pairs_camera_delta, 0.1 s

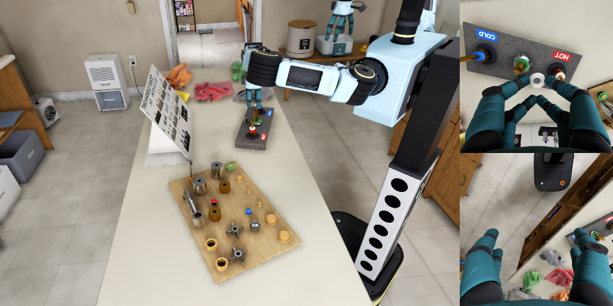R 465 -506 1295, 4 80 60, -70 45 -55, 112, tips 19 -66 131, 19 66 131, -19 66 131, -19 -66 131. L 98 -208 1280, 4 80 60, 2 60 -80, 19, tips 19 19 131, 19 -16 131, -19 -5 131, -19 6 131. Base. Camera 767, -4 -80 -61

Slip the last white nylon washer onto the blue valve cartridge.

R: position x=+0 y=+0 z=+0 | L: position x=+12 y=-50 z=+55 rotation rx=+0.3 ry=-0.6 rz=+0.0 grip=-15 thumb thumb_x=+0 thumb_y=-5 thumb_z=-1 index index_x=+0 index_y=+8 index_z=-2 middle middle_x=+0 middle_y=+9 middle_z=-4 ring ring_x=+0 ring_y=-8 ring_z=-4 | base forward=+0 left=+0 turn_left=+0.0
